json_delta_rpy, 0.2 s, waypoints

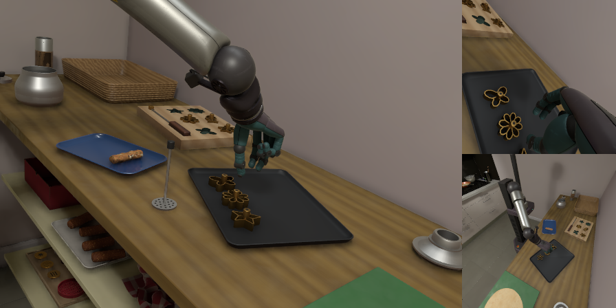R 555 -383 99, 7 1 -100, 97 21 6, 33, tips 15 23 124, 24 71 125, 6 71 125, -10 40 66, -22 39 60. Base. Camera -30 -936 412, 65 68 -34, 75 -64 15

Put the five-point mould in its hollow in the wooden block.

{"arm": {"position": {"x": -34.0, "y": -44.9, "z": -19.0}, "rotation": {"roll": 0.0, "pitch": 0.1, "yaw": 0.0}, "thumb": {"thumb_x": -0.2, "thumb_y": -0.6, "thumb_z": 0.2}, "index": {"index_x": 0.0, "index_y": 0.5, "index_z": 0.0}, "middle": {"middle_x": 0.0, "middle_y": -0.1, "middle_z": 0.0}, "ring": {"ring_x": 0.0, "ring_y": 0.0, "ring_z": 0.2}, "little": {"little_x": 0.2, "little_y": -0.1, "little_z": -0.1}}, "base": {"forward": 0.0, "left": 0.1, "turn_left": 0.0}}
